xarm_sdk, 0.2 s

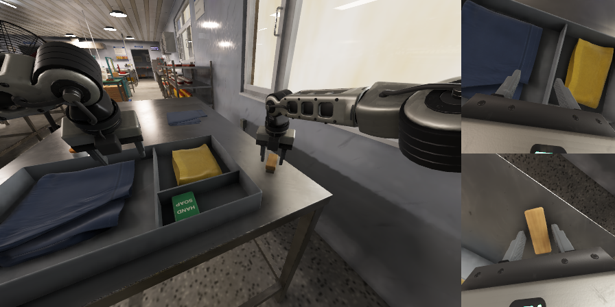R 613 -48 33, 20 -4 -98, -18 -98 0, 53. L 400 329 134, 40 32 -86, 62 -79 0, 69. Base. Head 10 30. Camera 129 16 327, 85 15 -50, 17 -98 0
right.set_servo_cartesian([613.2, -48.2, 33.4, 180.0, -12.0, -10.6])
right.set_gripper_position(410)
left.set_servo_cartesian([400.2, 329.5, 134.5, -179.7, -30.6, 38.1])
left.set_gripper_position(530)
base.move(0.0, 0.0, 0.0)
head.move(10.1, 30.1)

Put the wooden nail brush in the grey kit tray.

right.set_servo_cartesian([615.3, -48.5, 25.2, 179.9, -12.0, -10.6])
